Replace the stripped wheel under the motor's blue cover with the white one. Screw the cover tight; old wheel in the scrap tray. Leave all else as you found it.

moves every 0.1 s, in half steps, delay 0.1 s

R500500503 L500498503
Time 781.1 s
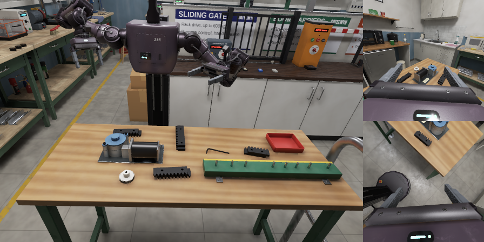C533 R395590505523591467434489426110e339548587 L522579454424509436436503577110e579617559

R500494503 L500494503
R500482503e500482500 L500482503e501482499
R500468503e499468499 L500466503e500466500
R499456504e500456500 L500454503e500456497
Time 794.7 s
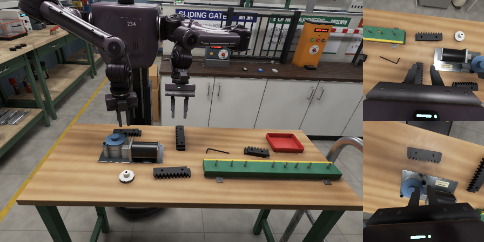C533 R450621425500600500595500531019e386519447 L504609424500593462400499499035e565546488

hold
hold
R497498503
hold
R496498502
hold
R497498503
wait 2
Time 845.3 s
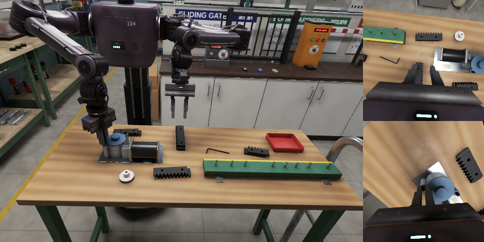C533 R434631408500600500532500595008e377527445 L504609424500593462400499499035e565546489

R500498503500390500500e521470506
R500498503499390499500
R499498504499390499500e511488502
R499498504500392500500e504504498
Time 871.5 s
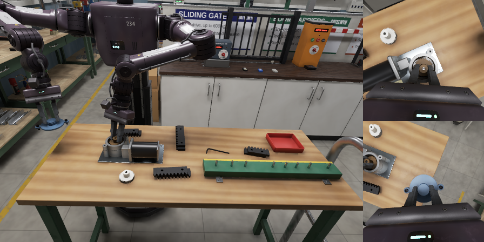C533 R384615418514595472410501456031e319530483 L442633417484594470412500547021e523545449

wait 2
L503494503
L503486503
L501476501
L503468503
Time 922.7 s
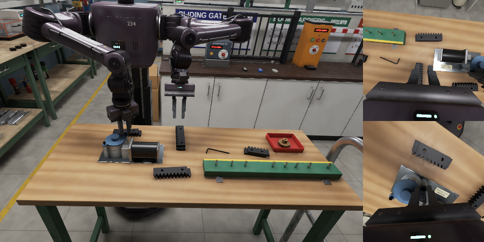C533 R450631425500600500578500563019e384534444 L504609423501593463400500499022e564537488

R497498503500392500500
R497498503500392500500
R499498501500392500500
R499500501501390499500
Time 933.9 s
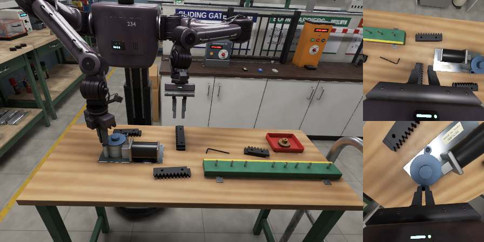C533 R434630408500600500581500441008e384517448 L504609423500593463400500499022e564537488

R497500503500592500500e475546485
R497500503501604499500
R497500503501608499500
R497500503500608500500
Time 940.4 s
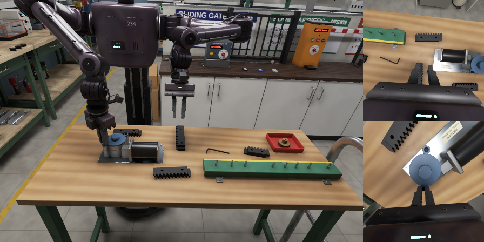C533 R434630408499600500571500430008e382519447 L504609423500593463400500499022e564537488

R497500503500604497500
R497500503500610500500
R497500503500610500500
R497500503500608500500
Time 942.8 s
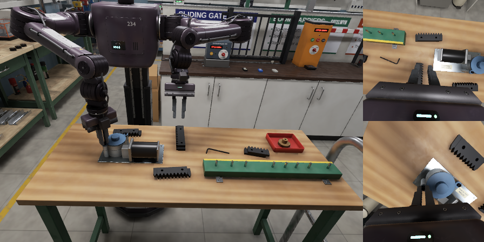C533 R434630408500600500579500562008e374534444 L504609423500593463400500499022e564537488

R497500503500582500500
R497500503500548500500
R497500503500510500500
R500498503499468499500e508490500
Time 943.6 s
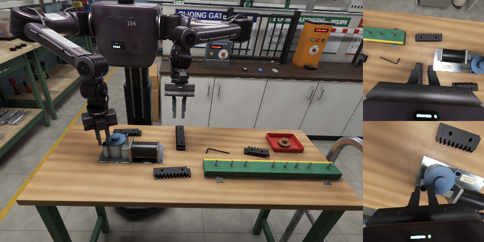C533 R434631408500600500581500558019e375532444 L504609423501593463400500499022e564537488

R497498503500392500500e519470504
R497500503500392500500
R499498501500390500500
R499498501500390500500e523474505
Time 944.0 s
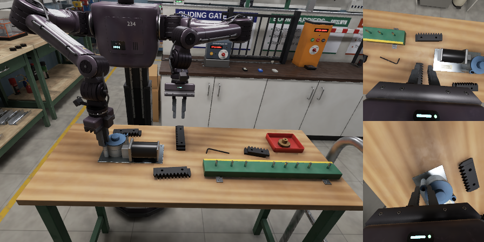C533 R434631408500600500522500597019e377527445 L504609423501593463400500499022e564537488

R497498503500392500500
R497498503500392500500e511490502
R497498503500392500500e503502500
R496500502500390500500e501504499
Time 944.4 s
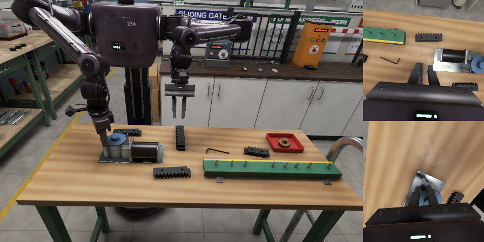C533 R434631408500600500435500576019e381522446 L504609423500593463400500499022e564537488

R499500501500390500500e504504498
R499498501500392500500e506500500
R497498503500390500500e501504499
R497498503500390500500e499506499
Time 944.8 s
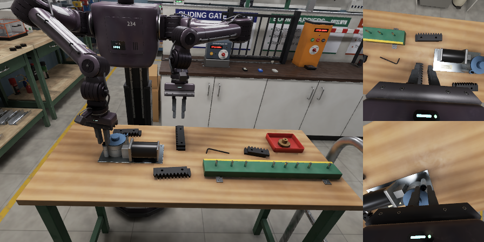C533 R434631408499600500400499503019e381522446 L504609423501593463400500499022e564537488

R497500503501392499500
R499498501501392499500e507496501
R499498501499390499500e501504499
R497500503499390499500e501504499
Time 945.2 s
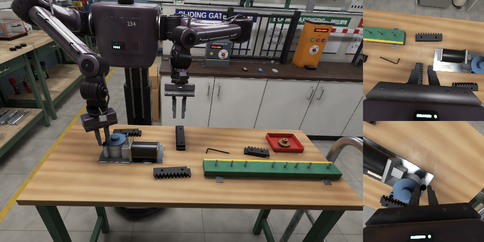C533 R434630408500600500431500428019e381521446 L504609423500593463400500499022e564537488

R497498503500390500500e504504498
R499498501500392500500e506508497
R499498501500392500500e503508497
R499498501500392500500e504504498
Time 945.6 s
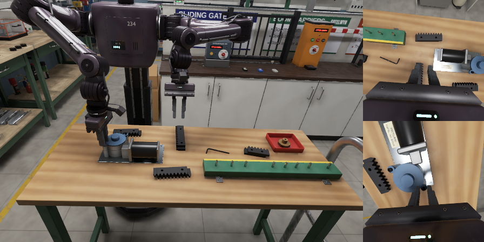C533 R434631408500600500497500400019e381522446 L504609423500593463400500499022e564537488

R497498503500392500481e506502500
R497500503500402500500
R497498503500418500500
R499498501500452500500
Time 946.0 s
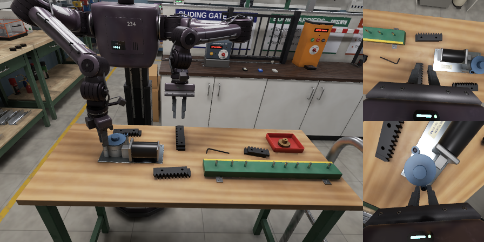C533 R434631408500600500574500433019e382520447 L504609423501593463400500499022e564537488

R500498503500484500500
hold
hold
R497500503
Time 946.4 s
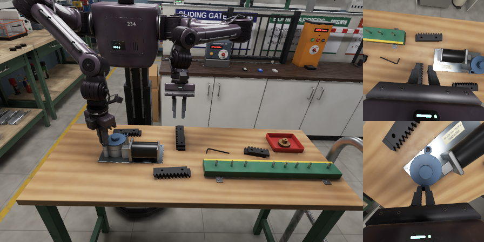C533 R434630408500600500583500444009e383519447 L504609423501593463400500499022e564537488

hold
hold
R497500503500534500500
R497500503500570500500
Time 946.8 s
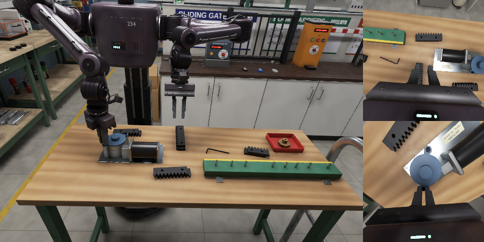C533 R434630408500600500581500441008e382520447 L504609423500593463400500499022e564537488

R497500503499592499500
R497500503499604499500
R497500503501608499500
R497500503501610499500
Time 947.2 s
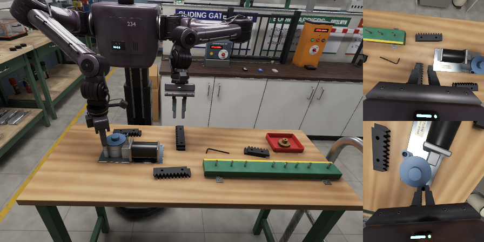C533 R434630408500600499532500405008e379524446 L504609423500593463400500499022e564537488

R497500503500610500500
R497500503500608500500
R497500503500608500500
R497500503500610500500
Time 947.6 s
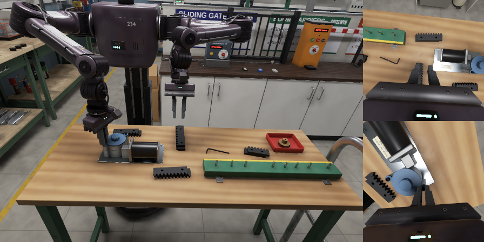C533 R434630408500600500451500413008e375531444 L504609423500593463400500499022e564537488

R497500503500610500500e501510499
R497500503500610500500e506498500
R497500503500610500500e506498500
R497500503500608500500e507504498
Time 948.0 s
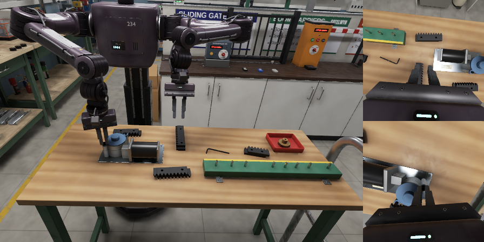C533 R434630408500600500401500488008e374534444 L504609423500593463400500499022e564537488

R497500503500608500500e504506498
R497500503500610500500e506498500
R497500503500610500500
R497500503500608500500e504506498
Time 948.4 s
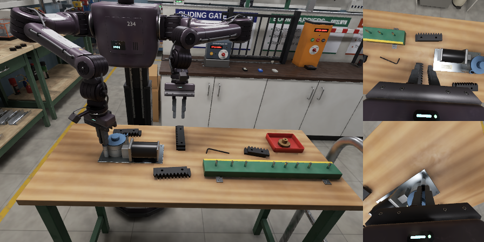C533 R434631408500600500418500557008e374534444 L504609423501593463400500499022e564537488

R497500503500610500500e507502498
R497500503500610500500e506498500
R497500503500610500500e506498500
R497500503500608500500e504506498
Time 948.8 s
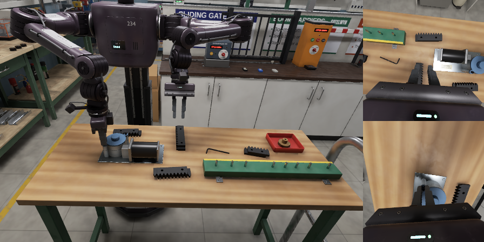C533 R434631408500600500497500600008e374534444 L504609423501593463400500499022e564537488

R497500503500608500500e507504498
R497500503500610500500e507506498
R497500503500610500500e506502500
R499500501500608500511
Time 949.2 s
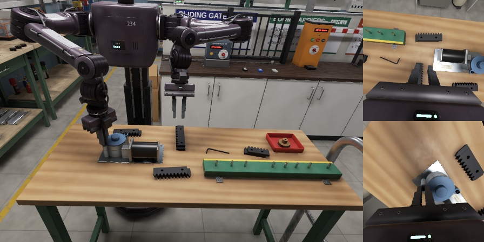C533 R434631408500600500564500577008e374535444 L504609423500593463400500499022e564536488

R499500501500598500500e499516499
R499500501499582499500
R499500501499548499500
R497498503500510500500
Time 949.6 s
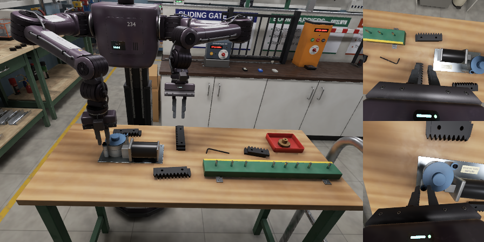C533 R434631408500600500599500514019e373537444 L504609423501593463400500499022e564537488

R499498504500468500500
R500498503500432500500
R499498501500408500500e513474501
R499498501500396500500
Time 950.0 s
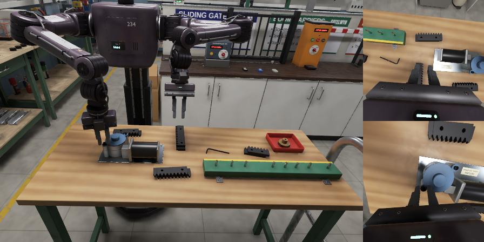C533 R434631408500600500591500541019e374535444 L504609423500593463400500499022e564537488

R497498503500392500500
R497500503500392500500
R499498501500390500500e519470504
R497498503500390500500
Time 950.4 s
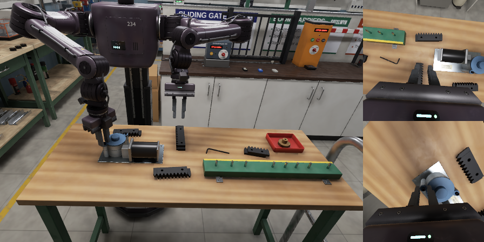C533 R434631408500600500532500595019e377529445 L504609423501593463400500499022e564537488

R497498503500392500500
R497498503500392500500e520474505
R499498501500390500500
R499498501500390500500e511490502
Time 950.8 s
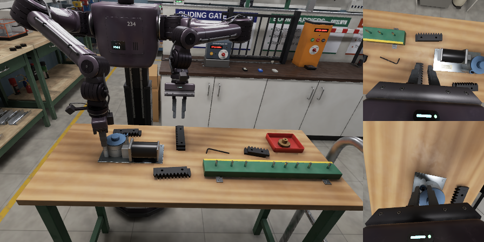C533 R434631408500600500461500592019e379524446 L504609423501593463400500499022e564537488

R497500503500392500500e501504499
R497500503501392499500e501504499
R497498503501390499500e506500500
R497498503499390499500e506500500
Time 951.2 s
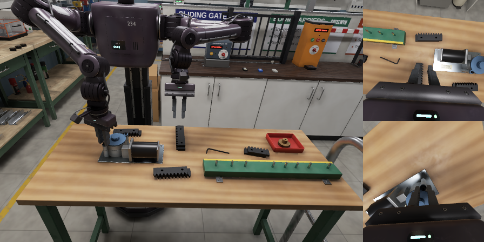C533 R434631408500600501403500523019e381522446 L504609423501593463400500499022e564537488

R499498501499392499500e501504499
R499498501500392500500e503510497
R497498503500390500500e504504498
R497500503500390500500e503502500
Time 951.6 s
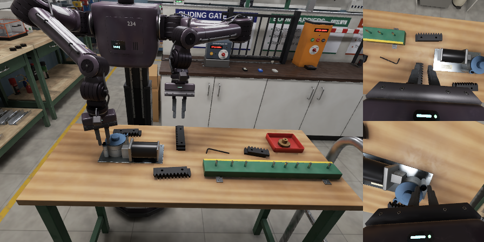C533 R434631408500600500412500452019e380522446 L504609423500593463400500499022e564537488

R499498501500392500500e501506499
R499498501500392500500
R497498503500390500500e507496501
R497498503499390499500e501504499
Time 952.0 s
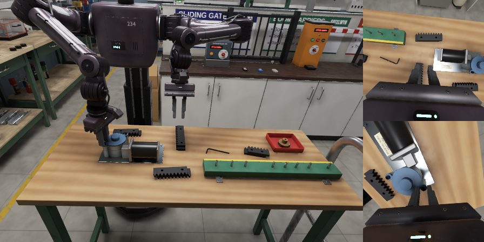C533 R434631408500600500486500401019e381521446 L504609423501593463400500499022e564537488

R497500503500390500500e500508497
R499500501500394500481
R499500501500404500500e514492502
R499498501500418500500
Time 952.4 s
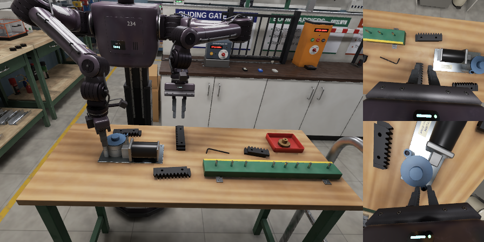C533 R434631408500600500563500422019e382520447 L504609423501593463400500499022e564537488

R499498504500452500500
R497496503500484500500
hold
hold
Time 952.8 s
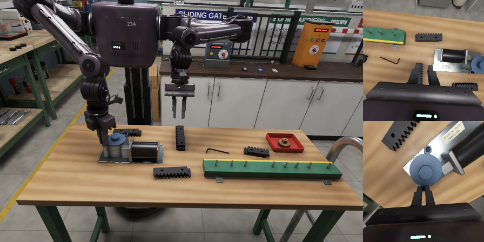C533 R434631408500600500583500444008e383519447 L504609423500593463400500499022e564537488

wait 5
R497494503
hold
hold
R497494503500534500500
R497494503500570500500
R497494503500592500500
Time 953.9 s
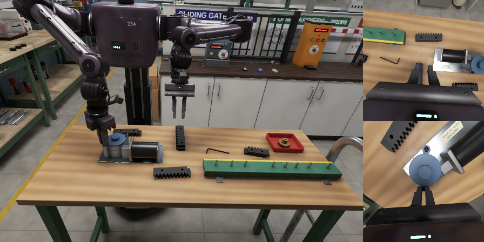C533 R434631408500600500571500430008e381521446 L504609423500593463400500499022e564537488

R497494503499604499500
R497494503499608499500
R497494503500608500500
R497494503500610500500
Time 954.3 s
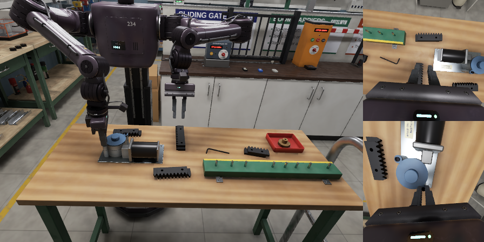C533 R434631408500600500511500401008e378526445 L504609423500593463400500499022e564537488

R497494503500610500500
R497496503500608500500
R497496503500608500500e494524497
R497496503500610500500e499510499
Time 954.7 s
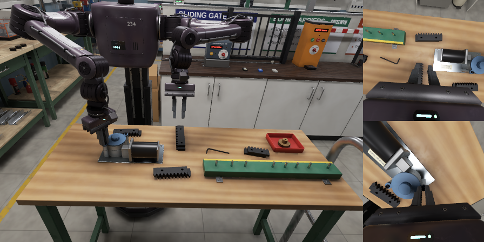C533 R434631408500600500427500432008e374534444 L504609423500593463400500499022e565537488

R497496503500610500500e501508499
R497496503500608500500e506498500
R497496503500608500500
R497496503499610501500e503500500
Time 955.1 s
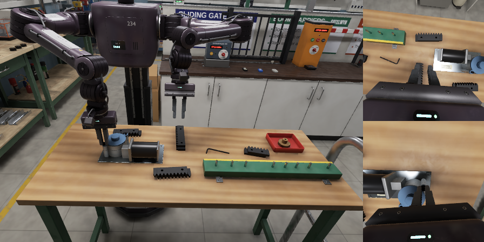C533 R434631408500600500400500498008e374534444 L504609423500593463400500499022e564537488

R497496503500610500500e506496500
R497496503500608500500e506496500
R497496503500608500500e506498500
R497496503500610500500e507504498
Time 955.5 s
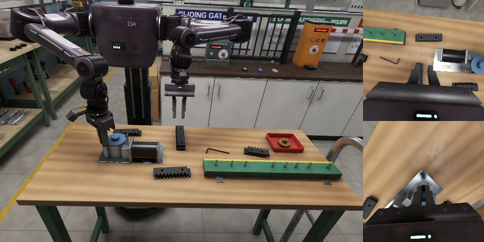C533 R434631408500600500439500579008e374534444 L504609423500593463400500499022e564537488

R497496503500610500500e507502498
R497496503500610500500e507504498
R497496503500608500500e506500500
R497496503500610500500e506500500
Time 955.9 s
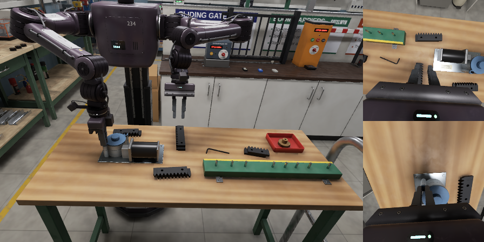C533 R434631408500600500507500600008e374535444 L504609423500593463400500499022e564536488

R497496503500610500500e506500500
R497496503500610500500e506498500
R497496503500606500510e504506498
R497496503500596500500
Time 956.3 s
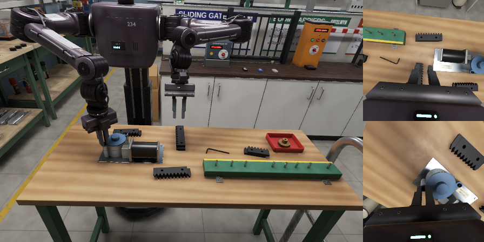C533 R434631408500600500579500561008e374535444 L504609423501593463400500499022e564537488

R497496503500582500500e499514499
R497496503500548500500
R499498504500510500500
R499498504500468500500
